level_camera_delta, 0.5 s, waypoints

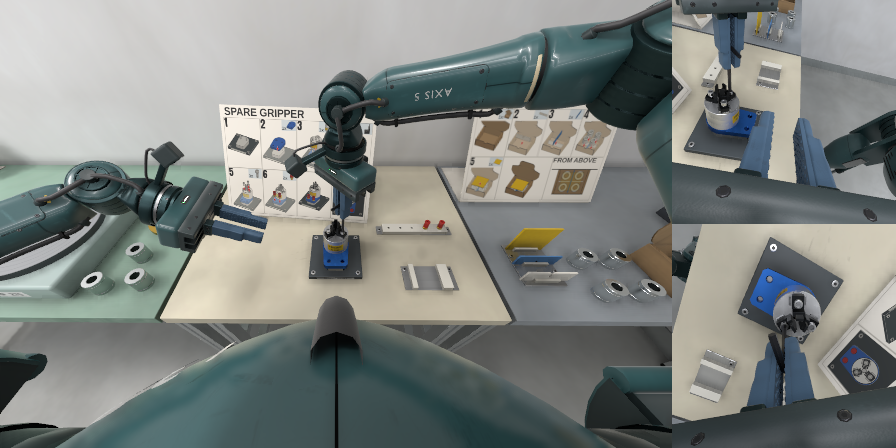R 13 323 328, 0 100 0, -65 0 76, 5. L -131 283 243, 92 39 -2, -2 0 -100, 20. Base. Head 0 48. Camera 1345, 0 74 67, 100 0 0

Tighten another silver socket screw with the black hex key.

R500497499500481500495 L500500500 E500500
